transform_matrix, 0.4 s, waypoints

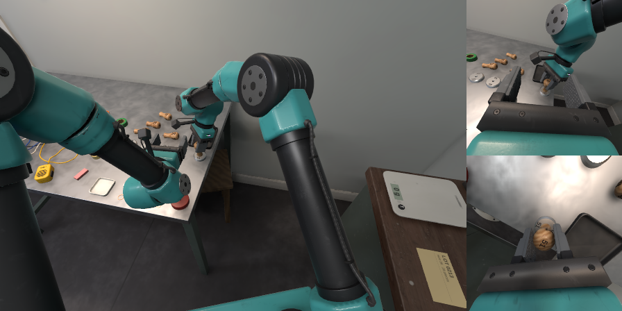R 674 15 66, -11 31 -95, 95 33 0, 32. L 562 90 212, 95 -28 -9, -29 -96 0, 76. Camera 47 -13 699, 65 -11 -75, -17 -99 0
right matrix: -0.309 0.945 -0.106 0.674 0.894 0.327 0.306 0.015 0.324 0.000 -0.946 0.066; gripper: 0.032
left matrix: 0.089 -0.286 0.954 0.562 -0.026 -0.958 -0.284 0.090 0.996 0.000 -0.093 0.212; gripper: 0.076

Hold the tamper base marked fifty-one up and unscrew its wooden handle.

right matrix: -0.299 0.949 -0.106 0.675 0.895 0.317 0.314 0.015 0.331 -0.001 -0.944 0.082; gripper: 0.022
left matrix: 0.046 -0.286 0.957 0.567 -0.015 -0.958 -0.285 0.082 0.999 -0.001 -0.048 0.205
